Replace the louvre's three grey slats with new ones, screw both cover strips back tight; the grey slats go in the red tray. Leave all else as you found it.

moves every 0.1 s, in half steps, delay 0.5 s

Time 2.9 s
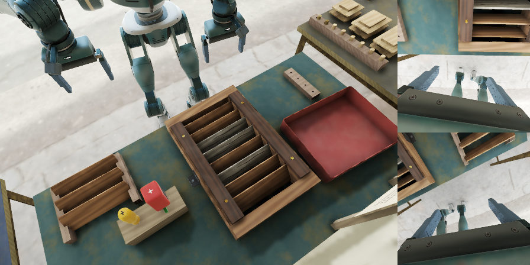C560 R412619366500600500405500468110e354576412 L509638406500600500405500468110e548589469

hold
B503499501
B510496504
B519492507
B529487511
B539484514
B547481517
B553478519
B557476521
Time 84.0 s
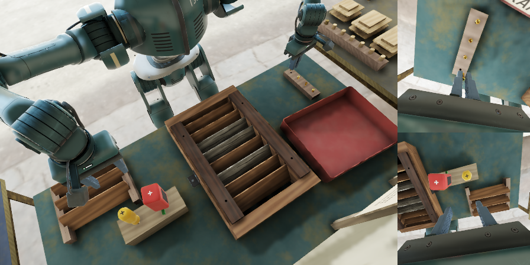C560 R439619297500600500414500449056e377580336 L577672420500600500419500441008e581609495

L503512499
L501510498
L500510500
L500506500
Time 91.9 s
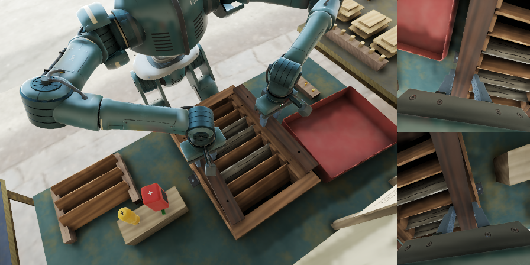C560 R493662323500600500407500463039e422584324 L546662357500600501414500449039e583603422

R551500496498546499500 L526500515
R542502492498544499500
R533500486500544500500
R531500482500544500500
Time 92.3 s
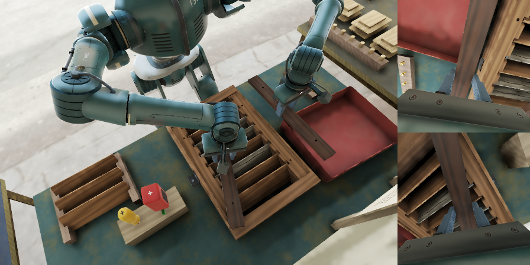C560 R508662324500600500400500494039e436585327 L560662366500600501414500449039e588604435

R528502480498544499500
R523504480498544499500
R520502477500544500500
R520502477500544500500
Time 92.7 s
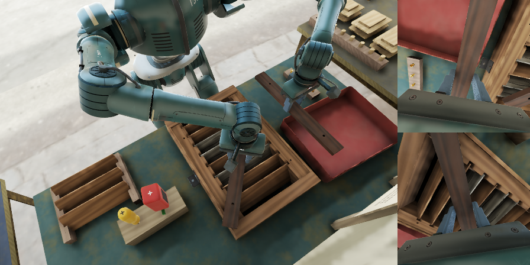C560 R517662322500600500404500528039e445586329 L563662367500600501414500449039e589604438

R520502477498544499500 L500500500
R519502479498542499500
R518506481500538500500
R514512483500532500500
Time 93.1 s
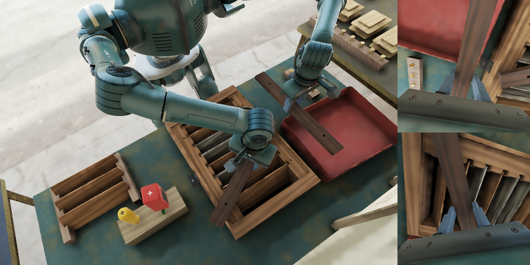C560 R523663318500600500419500559039e451589332 L563662367500600501414500449039e589604437

R507518490500518500500
R502520497
R499514502
hold
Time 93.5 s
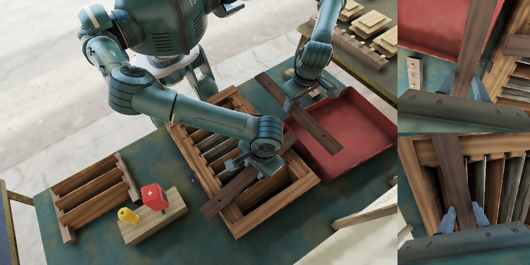C560 R526663314500600500439500579039e455591333 L563662367500600501414500449039e589604437

R500502500
hold
R500502500
R500504500500500500517
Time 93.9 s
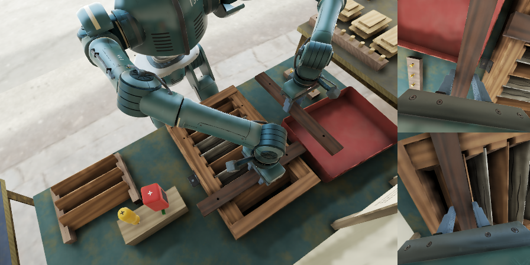C560 R528667312500600500448500586039e458595334 L563662367500600501414500449039e589604437

R500502500
hold
R502498501
hold
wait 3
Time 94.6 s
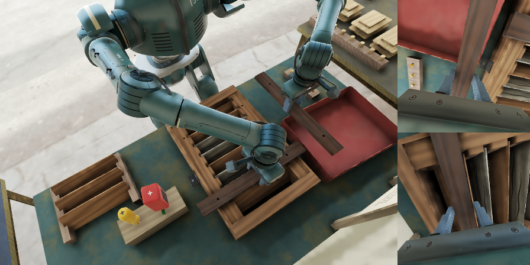C560 R528668312500600500448500586055e458595334 L563662367500600501414500449039e589604437

hold
R497478501500500500468e498480503 L490498483500486500500
R487460501498500499500 L477498465500472500500
R456468501493500496500 L469498453500464500500
R421490502489500495500 L469498450500460500500
R401500503488500492500 L465498448500456500500
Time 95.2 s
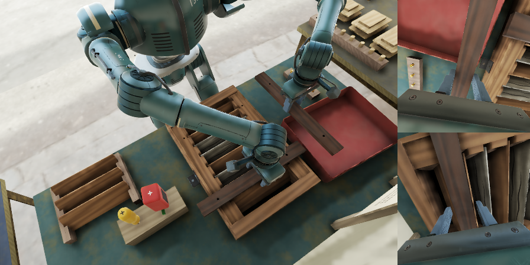C560 R528668312500600500448500585056e458595334 L563662367500600501414500449039e589604437

R395502506488500492500 L464498447498456499500
R393504508488500492500e384476479 L463498444498456499500
R395504506487500494500e379500479 L465496445498456499500
R397504506487498494500e381506487 L465498445500456500500
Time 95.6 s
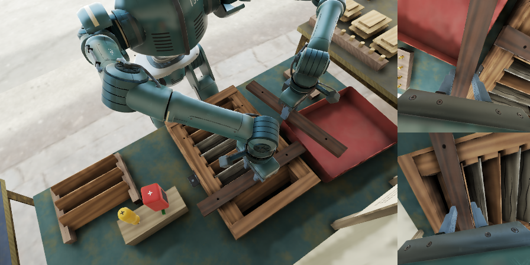C560 R519662312502600495448505585024e448585331 L558662358500600501429501429039e586604427

R395504506487498494500e378516495 L465498445500456500500
R395504506488500492500e372530503 L465498445500456500500
R397504503488500492500e371542512 L465498445498456499500
R396504497487500494500e369556523 L465498445498456499500
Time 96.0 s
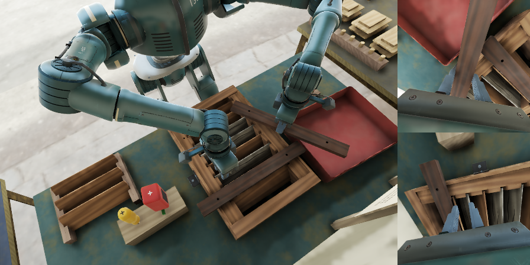C560 R497662313509599486449517584024e423579326 L550662347500600501457501410039e580604415

R395504494487500494500e371556538 L465498445498456499500
R396504490487500494500e369564554 L465498445498456499500
R396502486486500493500 L464498447498456499500
R395502480486500493500 L465498445500456500500
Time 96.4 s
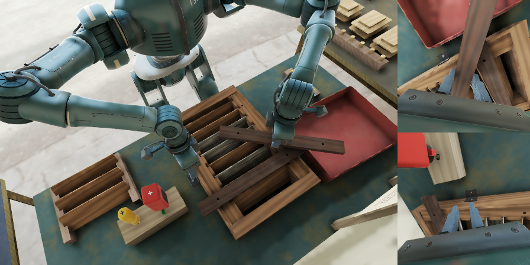C560 R474663314515596476450528582024e395585327 L543661335500600501489501401039e571604404

R395502477488500492500 L465498445500456500500
R396504478488502492500 L469502453498460499500
R398506477488502492500 L475506462498468499500
R398506477487500494500 L487514477500482500500
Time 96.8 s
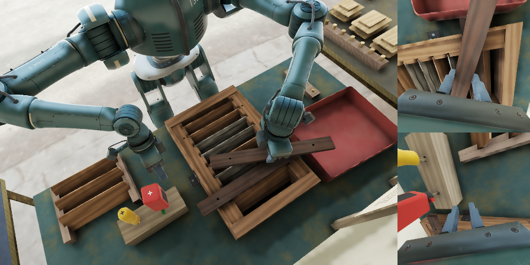C560 R452663311521592466452540578024e367598338 L535661323500600500522500402039e560604394

R398508477487500494500e461562616 L496520492
R398508477486500493500 L500516500
R402510477487500491500
R419510481489500495500
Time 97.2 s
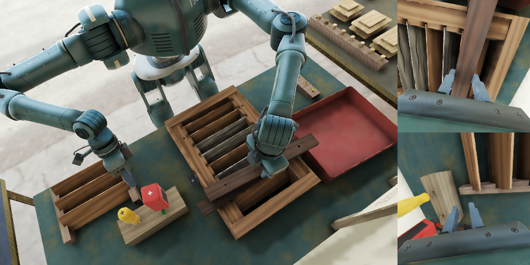C560 R430664306526587458455550574024e347613361 L529662313500600500549500413039e546605385

R442506485492500497500e496520548
R470502492
hold
hold
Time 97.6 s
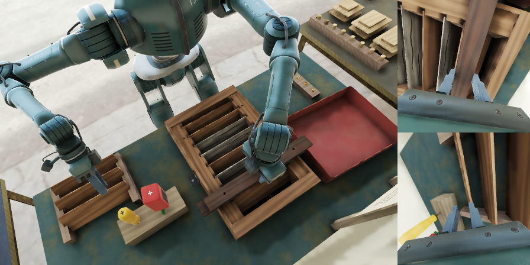C560 R408666301531581450458559569024e341624384 L528664311500600500552500414039e544606385

hold
hold
R504514493500502500500 L502504501500500500517
R508526488498504499500 L503502499
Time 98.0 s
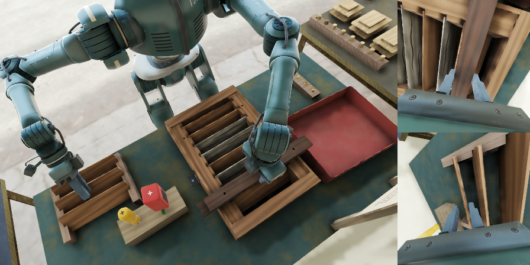C560 R400666299532579447459562567024e340627390 L528664311500600500552500414039e544607385

R510532485
R511530483 L500498500
R511528481
R510524482
R507514490
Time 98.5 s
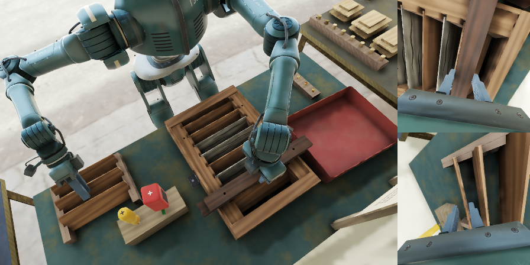C560 R401668298532578447459562567024e340626389 L528664311500600500552500414046e544607385

hold
hold
R500498500500500500476
hold
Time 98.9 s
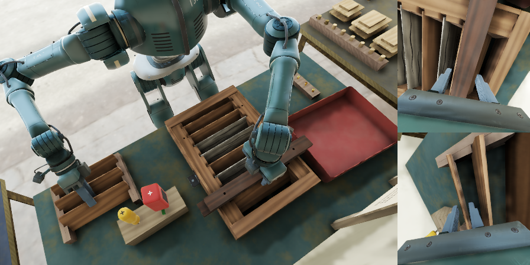C560 R403675294532578446460562567024e341624383 L528664311500600500552500414056e544607385

hold
hold
hold
hold
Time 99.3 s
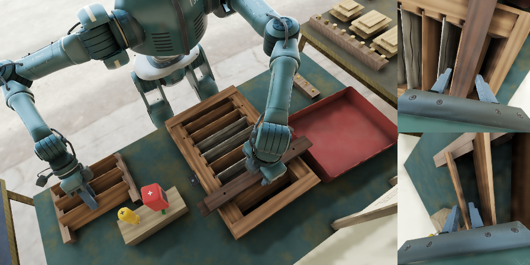C560 R404676293532578446460563567024e341624383 L528664311500600500552500414056e544607385

hold
hold
L499478502500500500463
L497460505497500498500
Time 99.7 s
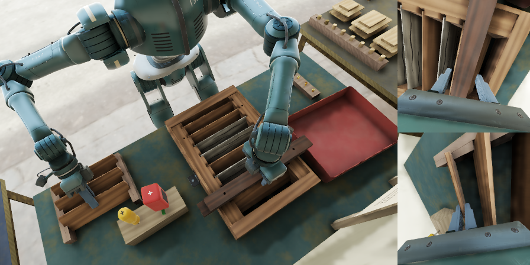C560 R404676293532578446460563567007e341624383 L528664311500600500552500414056e544607385

L489466517488500492500
L480486533482500488500
L475496544476500486500
L472496549472500484500
L467498553470500484500e539466531
L466498554470502484500
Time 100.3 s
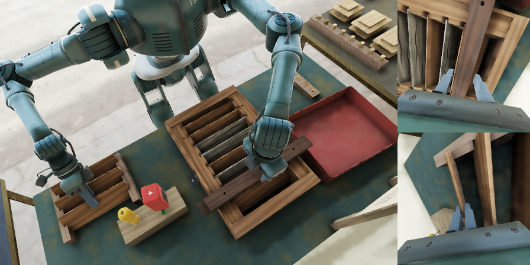C560 R404676293532578446460563567007e341624383 L527658313502600496552496414039e548603386

L466498557471502483500
L466498557471500483500
L462504564472500484500
L459512571474500485500
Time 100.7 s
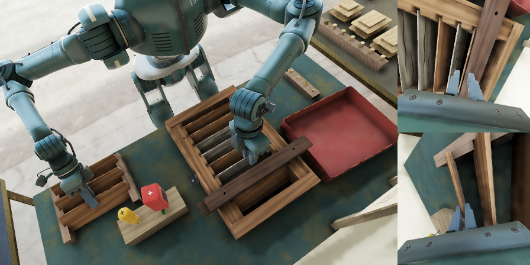C560 R404676293532578446460563567007e341624383 L521658323514596476550472418019e559597394

L456526576479500488500
L454538575488500492500
L459542569495498497500
L471536550
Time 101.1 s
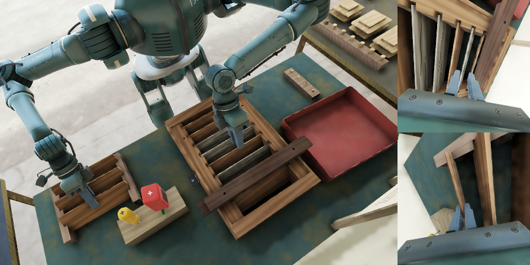C560 R404676293532578446460563567007e341624383 L514657335526586456544449426019e562591397

L482524531
L492512516
hold
hold
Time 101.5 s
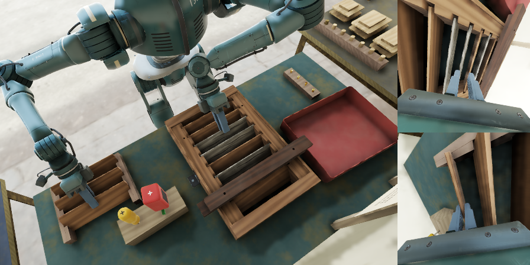C560 R404676293532578446460562567007e341624383 L505664351532578447540438433019e556594392

hold
hold
L506510492
L513522485
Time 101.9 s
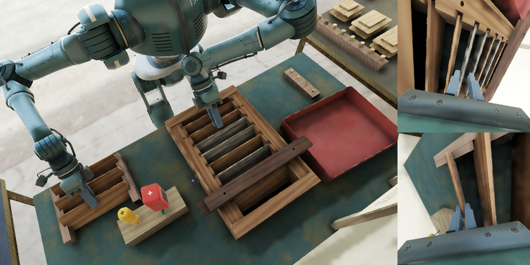C560 R404676293532578446460562567007e341624383 L502668355532579447540438433019e554596390

L515528481
L513530480
L511528481
L510524485
L506514492
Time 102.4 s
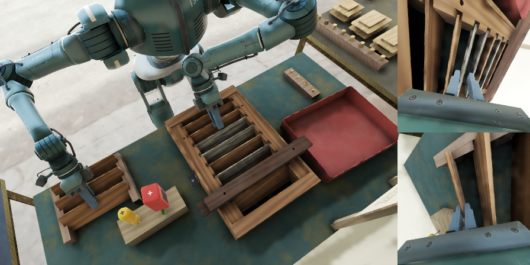C560 R404676293532578446460562567007e341624383 L503670353532579447540438433019e554598391

L502504497
hold
L500500500500500500481
hold
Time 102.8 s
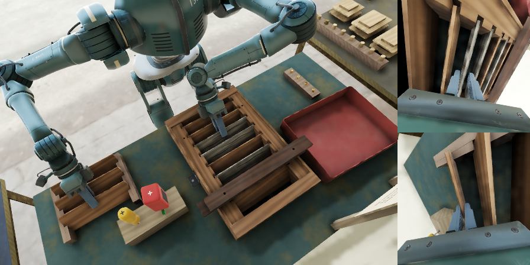C560 R404676293532578446460562567007e341624383 L506676350532579447540438433019e555601391

hold
hold
hold
hold
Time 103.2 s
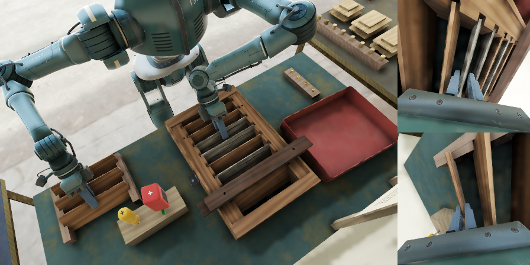C560 R404676293532578446460562567007e341624383 L506676349532579447540438433016e555601391

R496492507 L497490505
R494480513 L491478513
R488468521 L487464523e493474500
R484458528 L482454531
R479450534 L480444537
R484446535 L478440540
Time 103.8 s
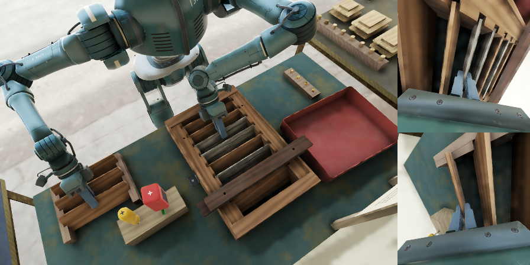C560 R404676294532578446460562567007e341624383 L506676349532579447540438433007e555601391

R504444527 L476436542
R533446515e501498484 L483438539
R569466508e503490449 L513442531498502499500
R596488504e507478422 L548450518
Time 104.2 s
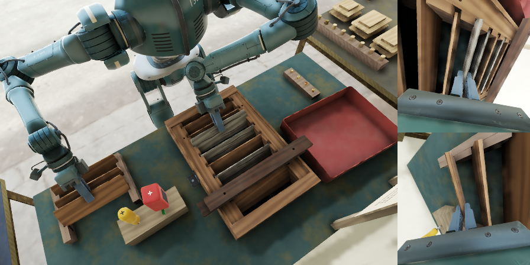C560 R401669298531578446460562567007e340625389 L503669354532579447540438432007e554597391

R609500503e511466406 L580470499
R610500502e522458392 L600490481498502499500
R609502503e534452385 L610502473
R609500506 L612504474498502499500
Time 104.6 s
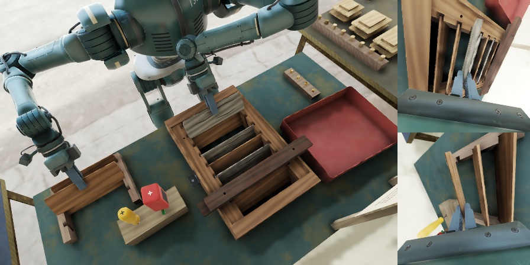C560 R404657304532578446460563567007e340624390 L499654363532579447540438433007e554588393

R608498512 L609502475498504499500
R606498518 L609502475
R605498527502500501500 L610502473498502499500e542516588
R604498536e604442404 L610502473497502498500e533514583
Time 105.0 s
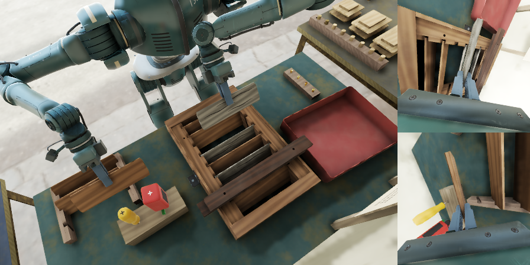C560 R427656305531578446460562567007e344616367 L517649362531578446539437433007e572586410

R600498546e612450416 L610502473e526516573
R594498554e617460430 L610502473498504499500e516516562
R591500562e624468441 L610502473498504499500
R587500568e632474454 L610502473
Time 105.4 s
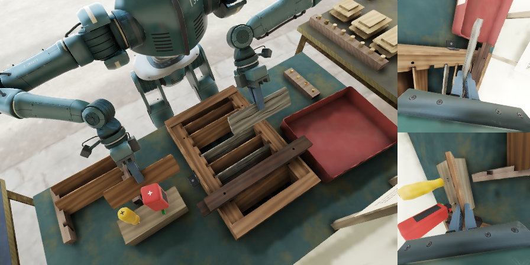C560 R450656308532578446460563567007e361603343 L541650357530577444537437432007e585590431

R579500575e633480467 L609502475498502499500
R569500580e632488480 L607502473498504499500
R559502591e631490492 L610502473
R553504593 L604506474497502498500
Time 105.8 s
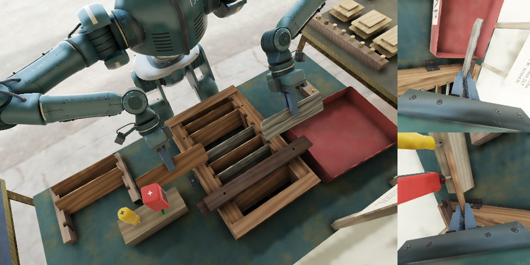C560 R471656318531578446460562567007e387594327 L564650351530576443535435432007e589593445

R547508599 L595526477
R543510594 L574548483498502499500
R532510577 L541570489
R522508556 L515582496
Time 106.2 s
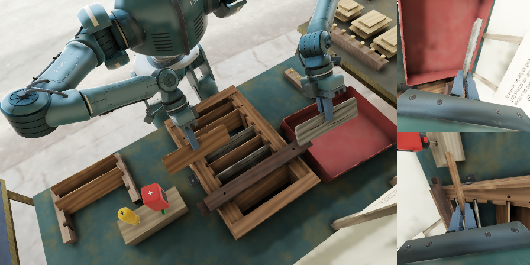C560 R487656335531578447460562568007e415590322 L588651346529576441534435432007e590596449

R510504528498498499500 L500578500
R503502509 L497566501e500524483
R500500500500500500500 L497548501e499516487
L497532501e499510487
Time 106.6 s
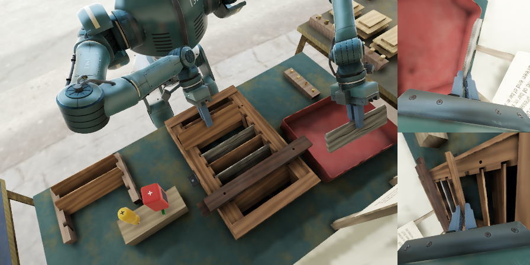C560 R496658356532579447460562568007e441592326 L607658341529575440533433433007e591601447

L499516502
L500504500
hold
hold
